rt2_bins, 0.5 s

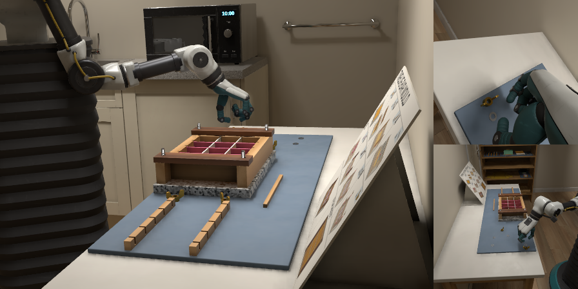R 526 -217 47, 0 0 -100, 100 0 0, 14, tips 17 26 106, 17 68 108, 6 43 74, -10 40 66, -21 39 60. Base. Camera 83 -1760 387, 23 94 -24, 97 -25 -4

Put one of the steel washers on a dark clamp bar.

0 128 126 96 128 128 128 218 128 128 128 128 128 128 128 128 128 128 128 128 128 128 128 128 128 128
